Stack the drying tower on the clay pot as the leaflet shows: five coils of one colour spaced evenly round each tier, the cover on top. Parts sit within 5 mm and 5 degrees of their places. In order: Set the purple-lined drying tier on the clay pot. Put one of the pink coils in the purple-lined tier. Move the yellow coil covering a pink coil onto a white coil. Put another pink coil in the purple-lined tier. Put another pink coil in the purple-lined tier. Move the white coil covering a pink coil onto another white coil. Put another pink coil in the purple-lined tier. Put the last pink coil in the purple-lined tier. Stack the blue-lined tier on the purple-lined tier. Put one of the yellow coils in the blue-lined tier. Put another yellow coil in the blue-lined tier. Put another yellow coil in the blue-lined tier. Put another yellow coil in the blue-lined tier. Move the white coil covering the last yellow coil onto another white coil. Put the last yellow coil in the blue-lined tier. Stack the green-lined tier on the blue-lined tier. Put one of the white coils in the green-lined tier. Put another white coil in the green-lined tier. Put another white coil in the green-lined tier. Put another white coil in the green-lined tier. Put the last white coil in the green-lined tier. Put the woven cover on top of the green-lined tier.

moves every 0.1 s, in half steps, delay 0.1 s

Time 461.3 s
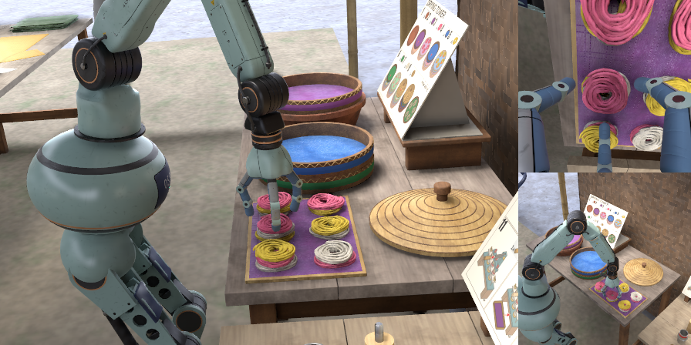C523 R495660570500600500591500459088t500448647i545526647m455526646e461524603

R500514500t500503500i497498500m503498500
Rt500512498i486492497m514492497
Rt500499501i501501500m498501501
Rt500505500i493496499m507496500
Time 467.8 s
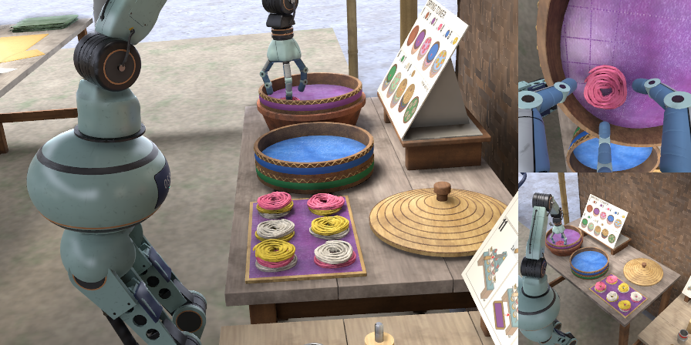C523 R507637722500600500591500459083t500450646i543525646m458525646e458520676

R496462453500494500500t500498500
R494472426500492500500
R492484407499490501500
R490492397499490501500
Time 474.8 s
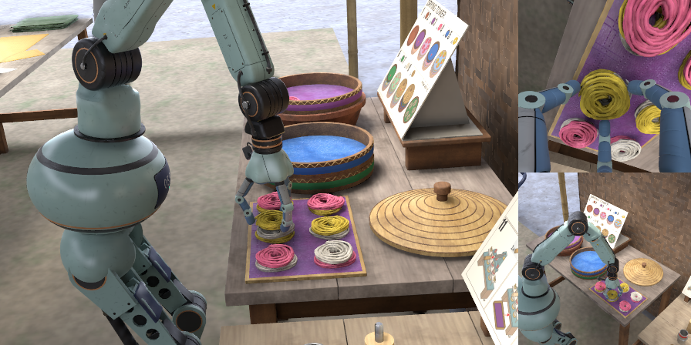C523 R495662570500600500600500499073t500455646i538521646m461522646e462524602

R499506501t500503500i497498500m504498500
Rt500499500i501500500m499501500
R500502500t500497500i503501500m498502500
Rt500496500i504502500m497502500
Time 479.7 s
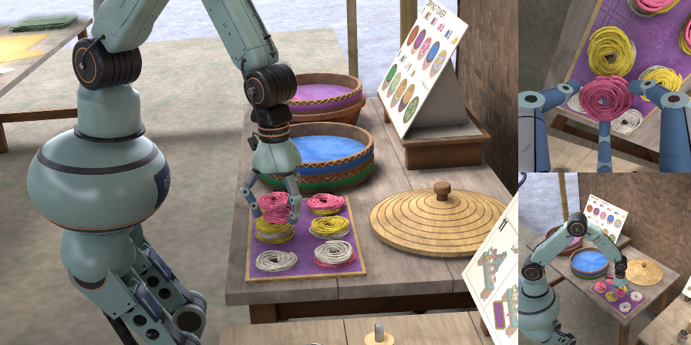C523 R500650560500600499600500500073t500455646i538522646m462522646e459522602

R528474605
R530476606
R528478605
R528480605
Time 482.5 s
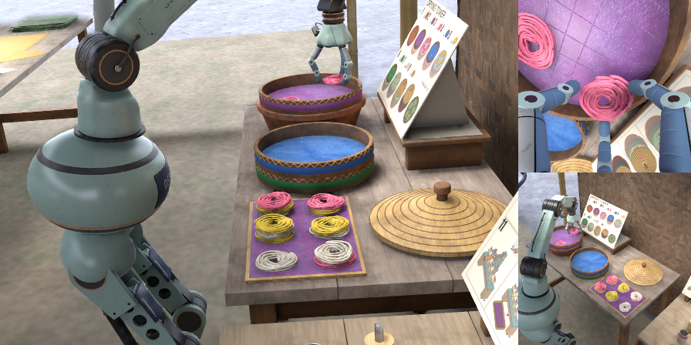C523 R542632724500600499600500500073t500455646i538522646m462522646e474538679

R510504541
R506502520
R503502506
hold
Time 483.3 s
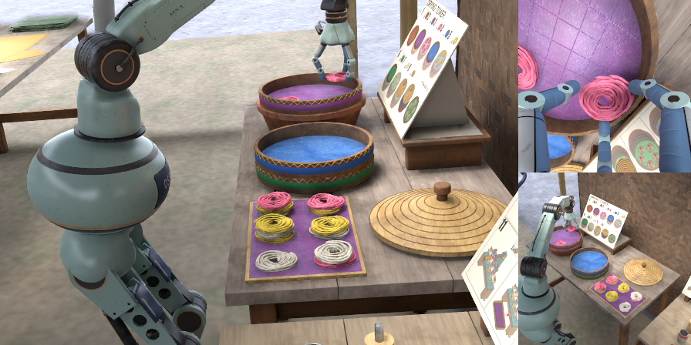C523 R545634734500600500600500500073t500455646i538522646m462522646e477547685

R501546499
R500534500
R500518500t500509499i488493498m511492498
Rt500503500i496498500m504497500
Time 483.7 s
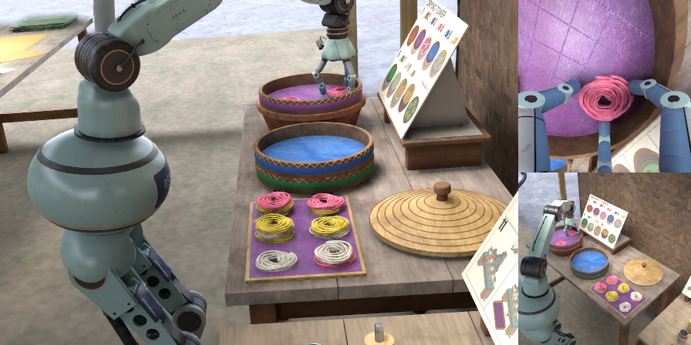C523 R545645734500600500600500500073t500455646i538522646m462522646e479552686

Rt500499500i501500500m499501500
Rt500497500i503502500m498502500
Rt500496500i503502500m497502500
hold
Rt500499500i502501500
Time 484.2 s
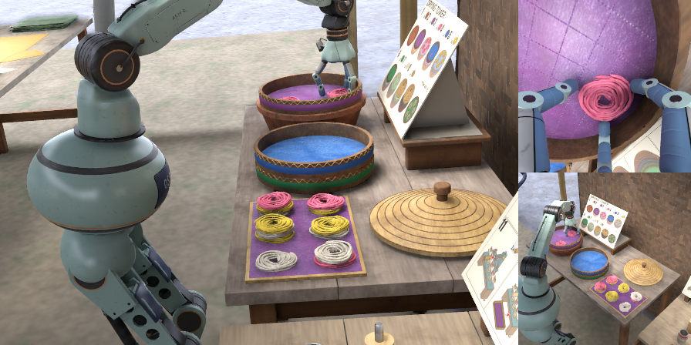C523 R545645734500600500600500500079t500451647i541523647m459523647e479552686

Rm498501500
R500498500
R500486500m498501500
R500470500m499501500
R499452499i501501500
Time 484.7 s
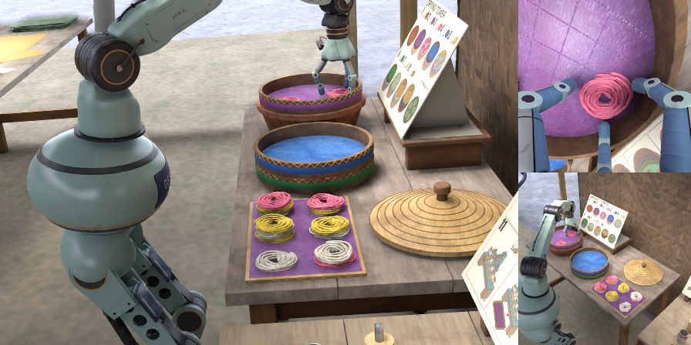C523 R545643734500600500600500500083t500450647i543524647m457524647e478551686

R496444493500498500500t500498500i503502500m498502500
R489452475500496500500
R480462452499492501500t500498500
R469470426499490501500
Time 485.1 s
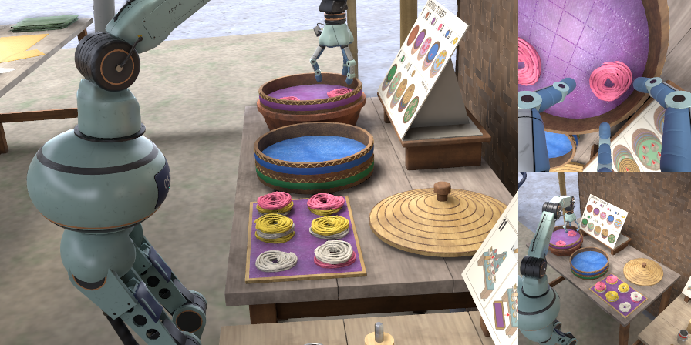C523 R543633730501600500600499502087t500448647i545526647m456526647e476544683

R463478409500490500500
R458482401500490500500
R458488398499490501500
R456492397499490501500
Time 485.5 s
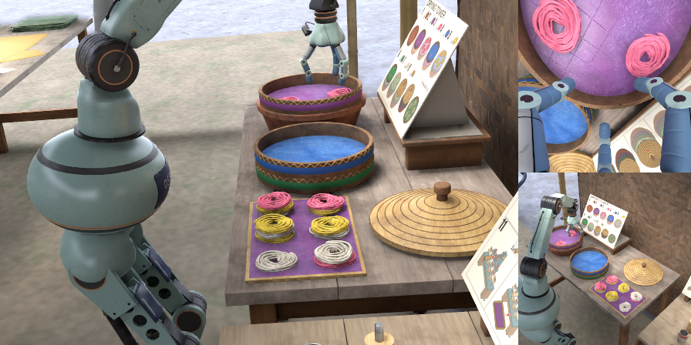C523 R535628710501600500599499510088t500448647i545526647m455526647e469527672

R458494398499492501500
R458496398499492501500
R458500398499490501500
R458502398499490501500
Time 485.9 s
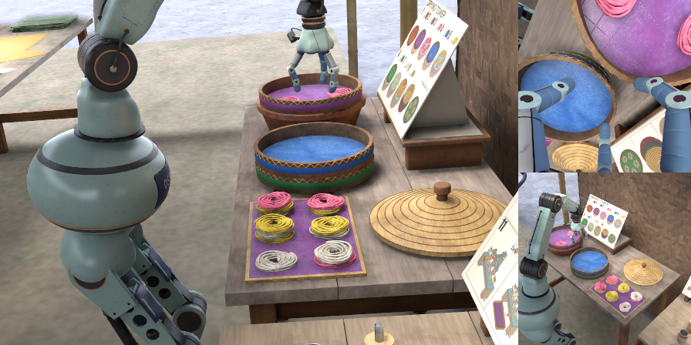C523 R526627688501600500599499517088t500448647i545526647m455526647e461516660

R459502397499490501500
R458504395499490501500
R459504400499492501500
R459508400499492501500
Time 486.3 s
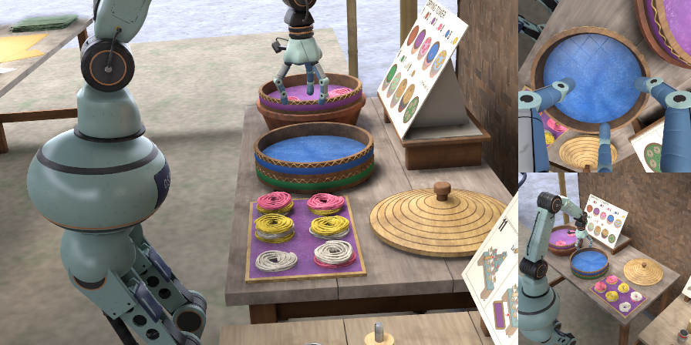C523 R517628665501600501597499525088t500448647i545526647m455526647e453509650

R459510400499492501500
R460514398499492501500
R460518395497492500500
R462522397497492500500
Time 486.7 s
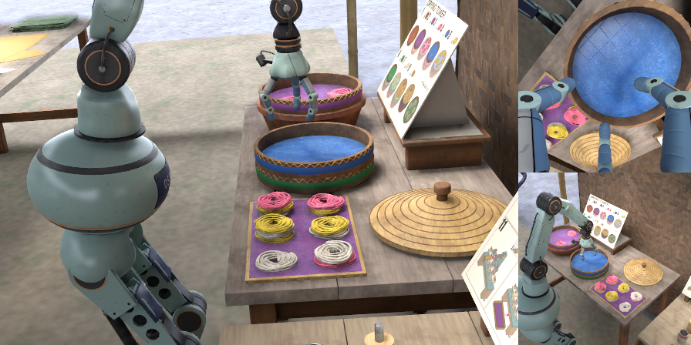C523 R508630643500600501595499531088t500448647i545526647m455526647e448505642

R463526401499492501500
R466536401499492501500
R469542404497492500500
R472552407497492500500
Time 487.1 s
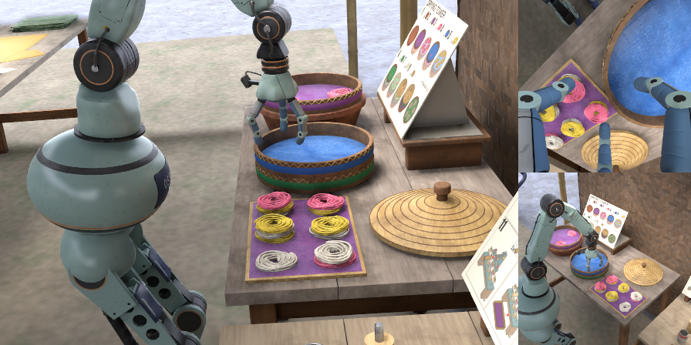C523 R501637621500600501593500537088t500448647i545526647m455526647e447505634

R475556415497494500500
R480558429
R487554442
R494542460
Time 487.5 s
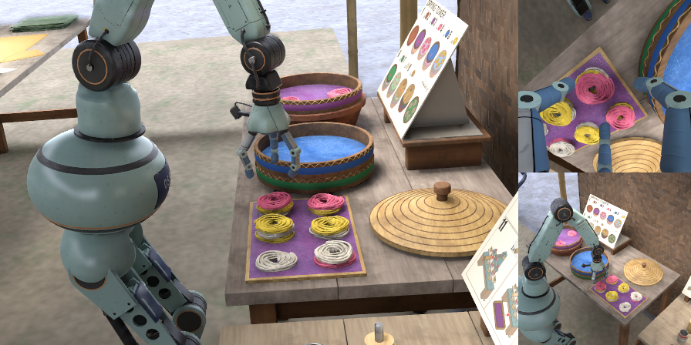C523 R495649603500600500592500540088t500448647i545526647m455526647e454511625

R496528476500500500500
R497516489
hold
hold
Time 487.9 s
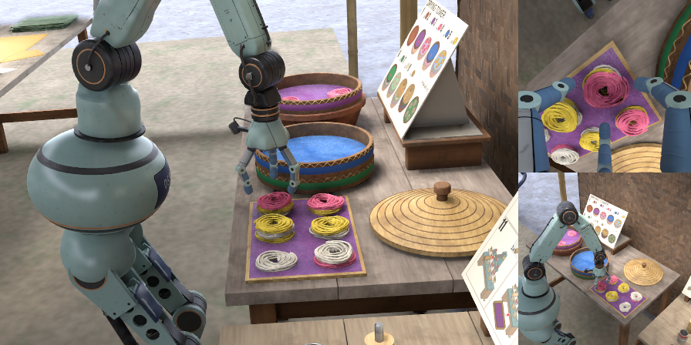C523 R494654599500600501592500540088t500448647i545526647m455526647e459515619

hold
R503516500
R504530499
R504536499
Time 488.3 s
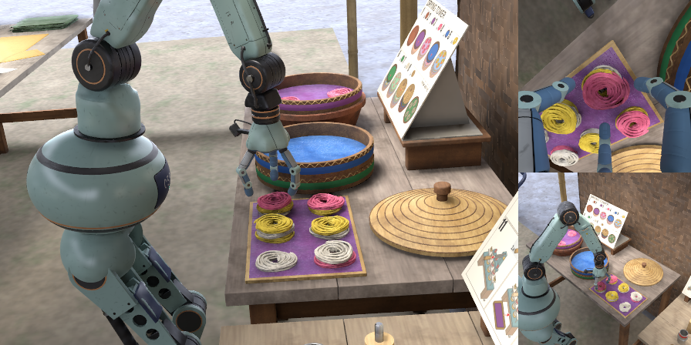C523 R495657599500600500592500540088t500448647i545526647m455526647e460516619

R503532500t500504500i496498500m503498500
R500522500t500510499i488493499m512493499
R500512500t500503500i497499500m503498500
Rt500512499i486492498m514491498
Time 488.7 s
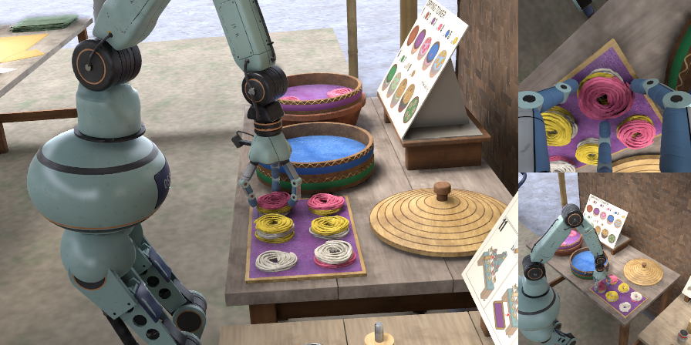C523 R495663599500600500592500540077t500453646i540523646m460523646e464520617

Rt500499500i501501500m499501500
Rt500505499i493497499m507496499
Rt500519496i477487494m523487494
Rt500531491i463479485m537478485
Rt500532490i461478483m539477483
Rt500528492i466481486m534480486
Rt500522495i473484491m528484491
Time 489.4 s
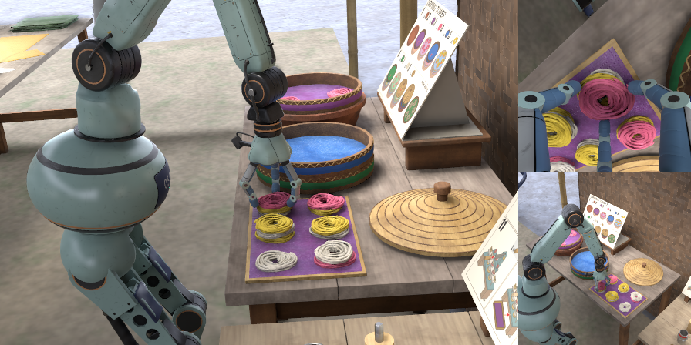C523 R495663599500600500592500540071t500456646i537522646m463522646e465520617

R500498500t500517497i479487494m522487494
R500486500t500514498i483489496m518489496
R499472501t500512498i485491497m515491497
R500452511t500512498i486492497m514492497
R500438525i486492497
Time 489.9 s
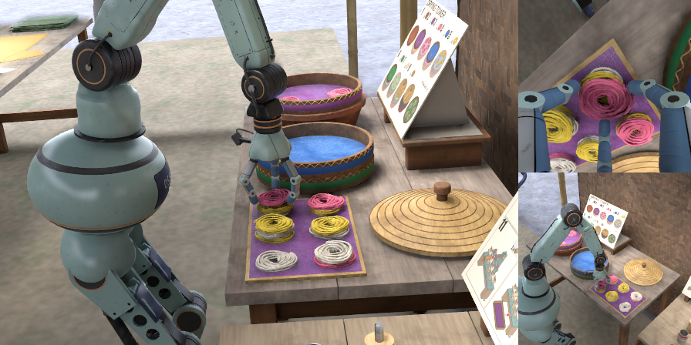C523 R495660599500600500592500540072t500455646i538521646m462522646e463518618

R500432551t500513498i485491497m515491497
R503436574
R504446586i484491496m516490496
R507454595
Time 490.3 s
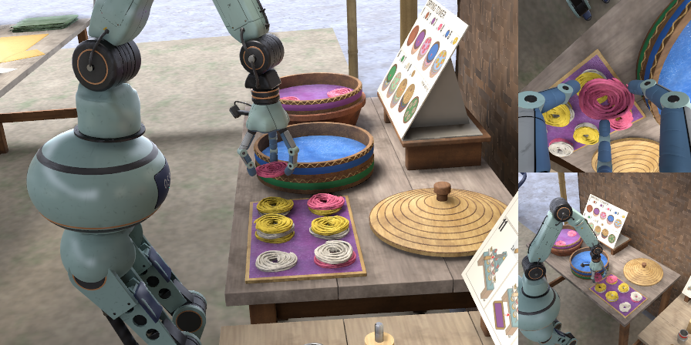C523 R495646609500600500592500540073t500455646i538521646m462522646e453509627

R507462600
R508470602
R508476605
R510480603
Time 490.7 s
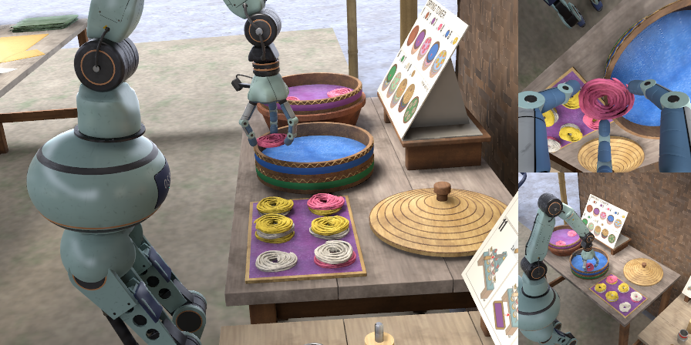C523 R497637630500600499592500540073t500455646i538522646m462522646e445504637

R511484605
R511486607
R510488606
R511490605
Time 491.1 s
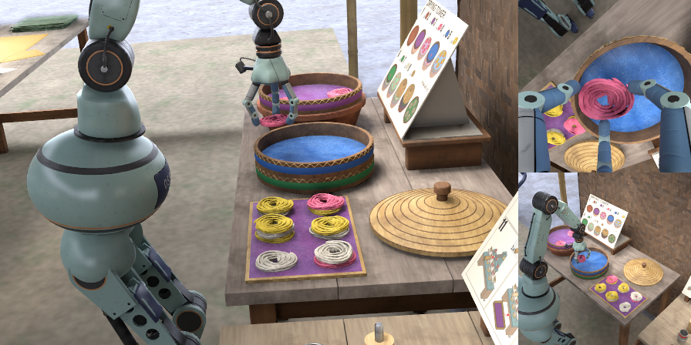C523 R498633653500600499592500540073t500455646i538522646m462522646e443503644

R511492607
R511492607
R511494607
R511496607i485490496
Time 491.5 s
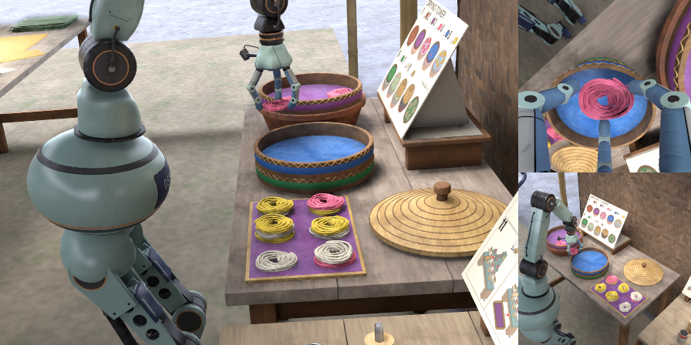C523 R500631676500600499592500540073t500455646i538522646m462522646e445505652

R513496609
R511498607
R511500607
R511502607
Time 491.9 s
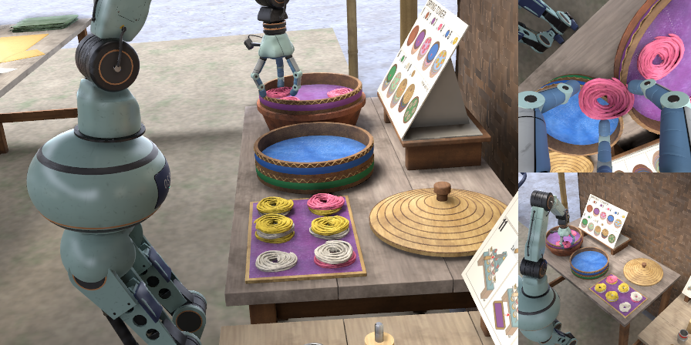C523 R503630699500600499592500540073t500455646i538521646m462522646e449509662

R513502606
R511504605
R510508603
R511508599
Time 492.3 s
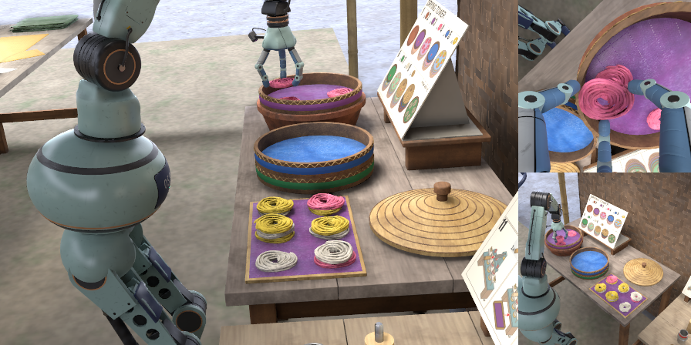C523 R505630723500600500592500540073t500455646i538521646m462522646e454516674

R510510589
R507510572
R504508552
R504506535
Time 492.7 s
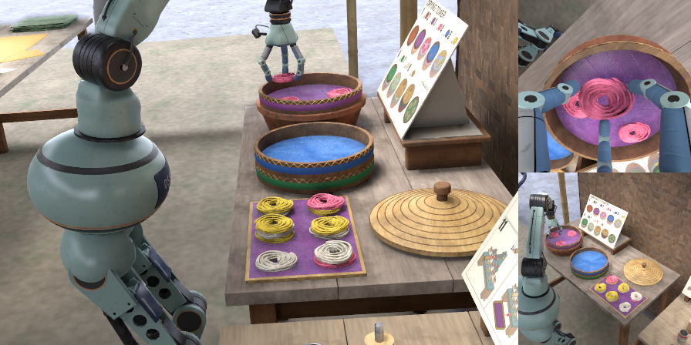C523 R506632742500600500592500540073t500455646i538521646m462522646e457525685

R503502517
hold
hold
R500500500
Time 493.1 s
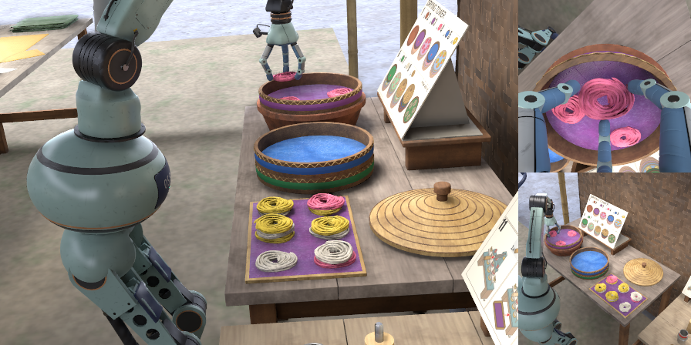C523 R507633747500600500592500540073t500455646i538521646m462522646e458527688

R500504500
R501522501
R503542500
R501552499
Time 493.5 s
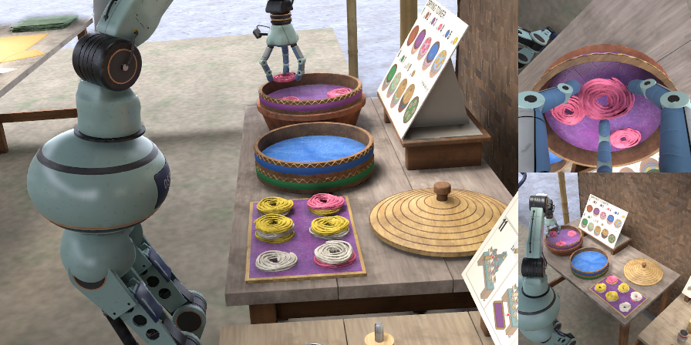C523 R507635747500600500592500540073t500455646i538521646m462522646e459528689

R500548500
R500532500
R500518500t500511498i488492497m512492497
Rt500504500i496497500m504497500
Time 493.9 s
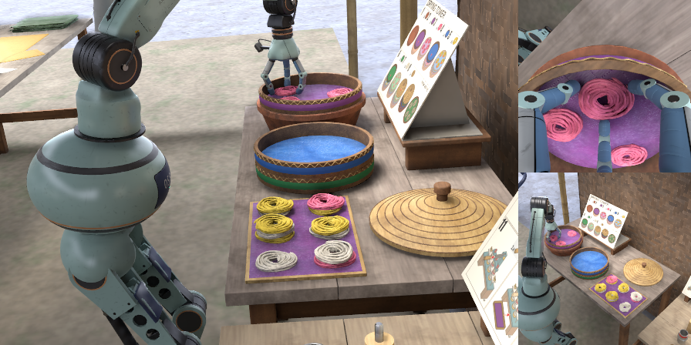C523 R507644747500600500592500540073t500455646i538521646m462522646e461533691

R500502500t500499500i501501500m499501500
Rt500497500i502502500m497502500
Rt500496500i503502500m497502500
hold
Rt500499500m498501500
Rm498501500
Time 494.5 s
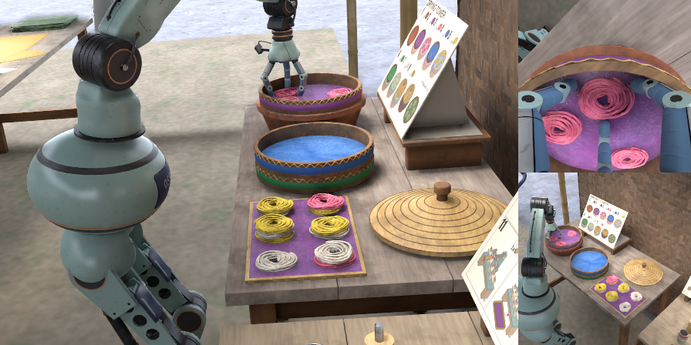C523 R507645747500600500592500540081t500450646i542523646m459524646e461533691

R500498500i501501500
R500484500i502501500m498501500
R500466500
R500448497499498501500i501501500
R500440489t500498500i502502500m498502500
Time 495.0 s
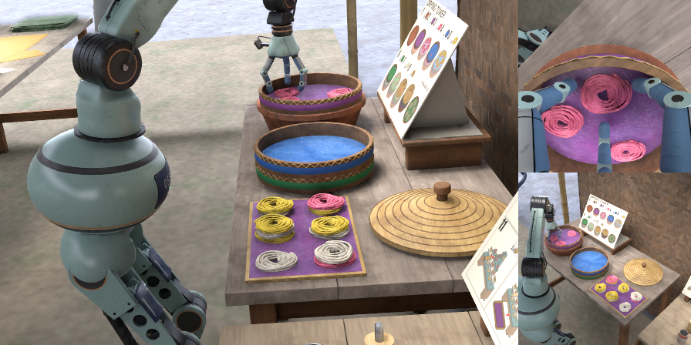C523 R507640747500600500592500540083t500450646i543524646m457524646e460531690

R501450467500496500500i502502500
R504464442500492500500t500498500
R506476415500490500500
R507486397499492501500
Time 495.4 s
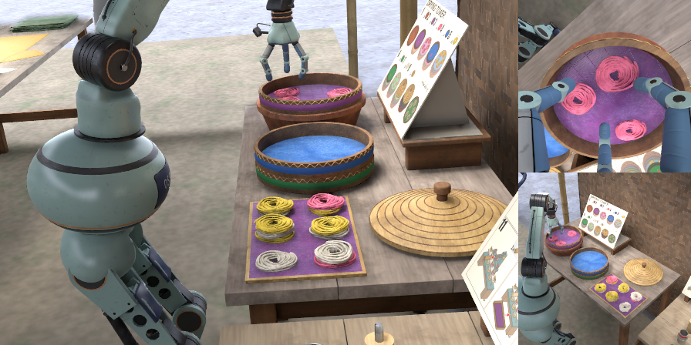C523 R508630738500600500590500544088t500448646i545526646m455526646e457524684

R507492388497492500500
R507498388499492499500
R507502388500492500500
R507504388499492501500
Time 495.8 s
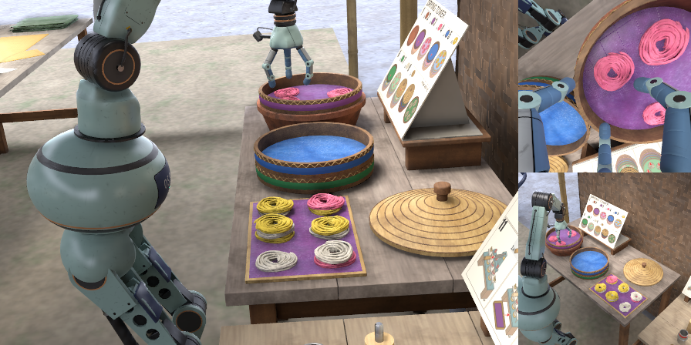C523 R510629713501600501587499550088t500448646i545526646m455526646e455515670

R508508390499492501500
R509510387497492500500
R507512388497492500500
R507512388497492500500
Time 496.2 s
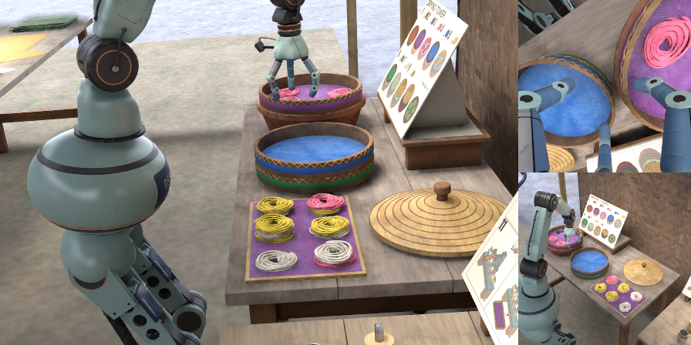C523 R512631689500600500583500555088t500448646i545526646m455526646e454511659

R507514391499494499500
R508514390500494500500
R508516390499492501500
R509516387497492500500
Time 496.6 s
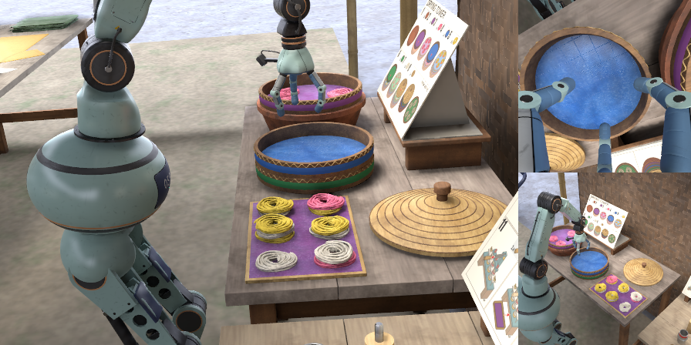C523 R514634665500600501580500560088t500448646i545526646m455526646e454509650

R507516388497494500500
R508516390497494500500
R507518388499494499500
R508518390499494499500
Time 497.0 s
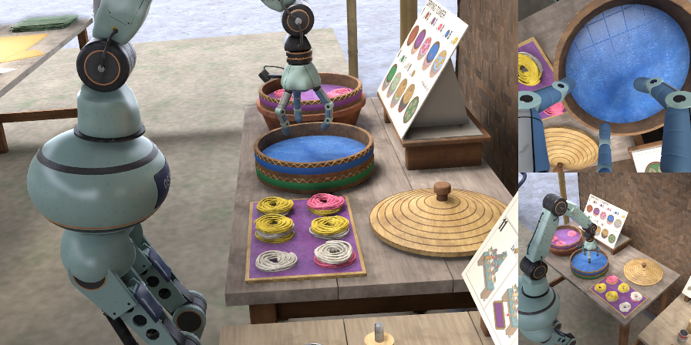C523 R515637640500600500577500564088t500448646i545526646m455526646e456510641

R508518390497494500500
R510518391497494500500
R508518393499494501500
R508520390499494501500
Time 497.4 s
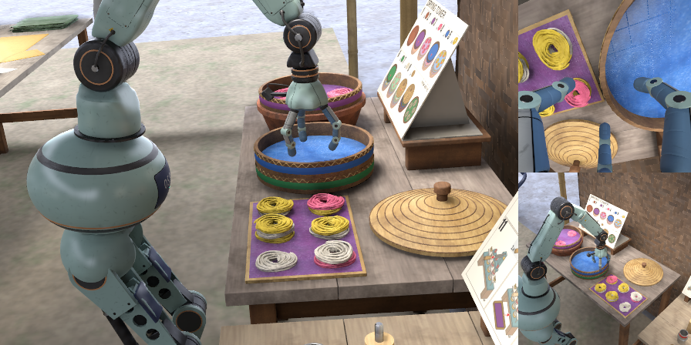C523 R517641616500600500574500567088t500448646i545526646m455526646e460513631

R510522388499494499500
R510522388499494499500
R507522388499494499500
R508522390497496500500
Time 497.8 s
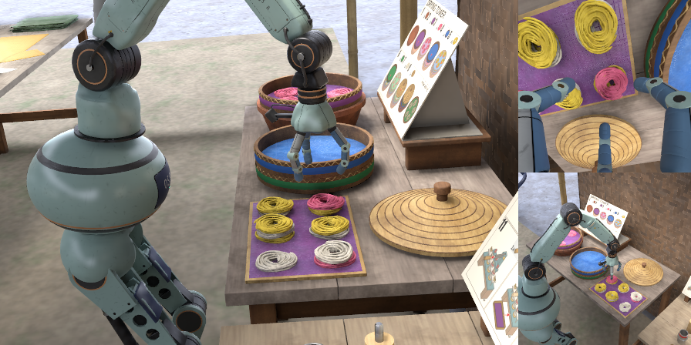C523 R519646592500600501570500571088t500448646i545526646m455526646e465519620

R510522391497496500500
R510522391499496499500
R508522390499496499500
R507522391
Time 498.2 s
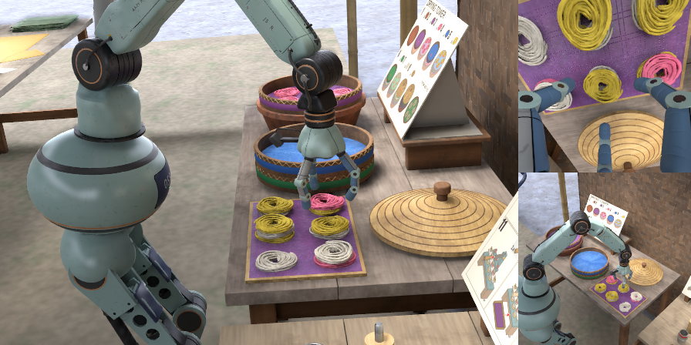C523 R521651568500600501568500573088t500448646i545526646m455526646e468528607

R507522394497498500500
R507520405
R507516428
R503512452
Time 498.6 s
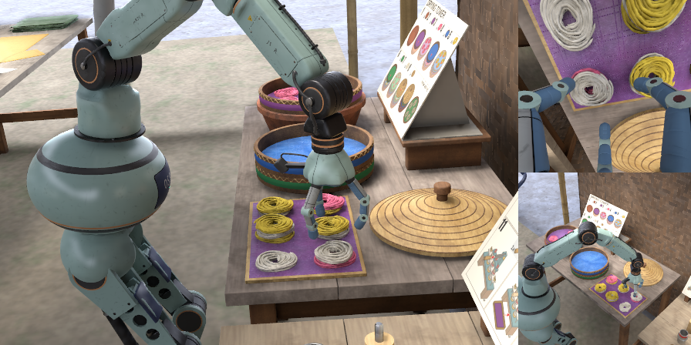C523 R523655546500600500567500574088t500448646i545526646m455526646e470540594

R501506476
hold
hold
hold
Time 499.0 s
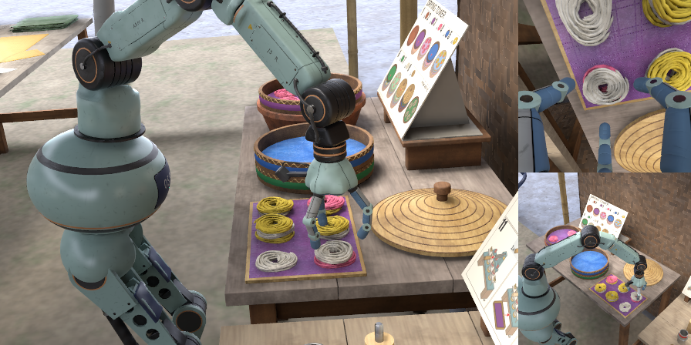C523 R523657541500600500567500574088t500448646i545526646m455526646e471544590

hold
R499516501
R497532500
R499540501
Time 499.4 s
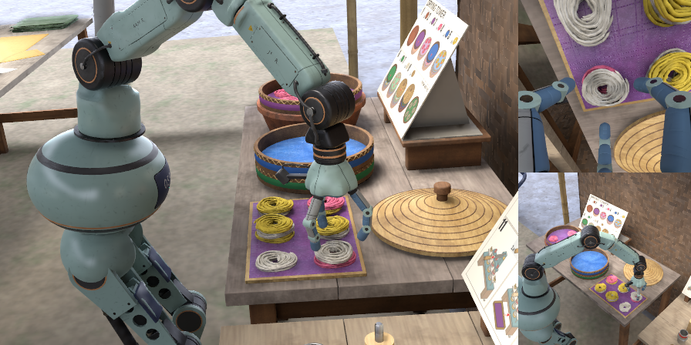C523 R523659541500600499567501574088t500448646i545526646m455526646e471544590

R500534500t500504500i497498500m503498500
R500524500t500510499i488493499m512493499
R500512500t500503500i497498500m503498500
R500504500t500513498i485491497m515491497
